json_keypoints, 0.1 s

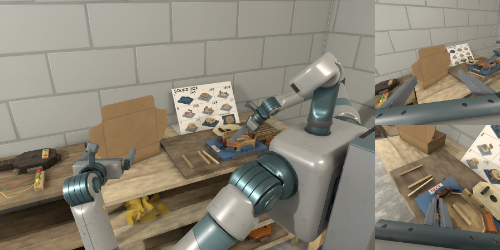R 554 -204 108, 55 33 -77, 51 -86 0, 7. L 511 434 289, 77 -61 -17, -62 -79 3, 128. Base. Camera -262 704 737, 72 -55 -41, -61 -79 -2
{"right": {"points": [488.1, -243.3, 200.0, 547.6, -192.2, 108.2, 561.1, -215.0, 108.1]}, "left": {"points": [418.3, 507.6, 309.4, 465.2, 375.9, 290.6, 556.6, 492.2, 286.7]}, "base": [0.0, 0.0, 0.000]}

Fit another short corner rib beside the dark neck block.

{"right": {"points": [488.3, -243.4, 185.3, 549.5, -195.3, 93.4, 559.7, -212.5, 93.3]}, "left": {"points": [418.3, 507.8, 309.2, 465.1, 376.1, 290.3, 556.6, 492.4, 286.5]}}
